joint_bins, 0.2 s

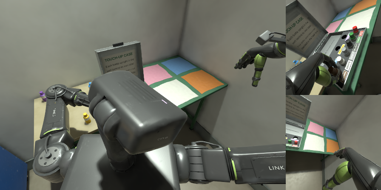R joints 24 117 20 92 116 -94 10, 315 -451 1197, 0 0 -100, 100 0 0, 96, tips 15 -12 123, 21 106 124, 4 106 125, -13 107 122, -28 104 102. L joints 93 26 -92 136 53 -96 104, 365 27 864, 4 -4 -100, -100 9 -4, 19, tips 15 -27 124, 24 -62 125, 6 -59 125, -10 -43 56, -22 -42 51. Torso joints 294. Base. Camera -129 -58 1497, 73 1 -68, 1 -100 -1

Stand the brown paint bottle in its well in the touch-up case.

128 128 128 128 128 128 128 255 128 128 128 128 128 128 128 128 128 128 128 128 128 128 128 125 128 125 128 123 129 129 8 128 128 128 128 128 128 128 128 128 128 128 128 128 128 128 128 128 128 128
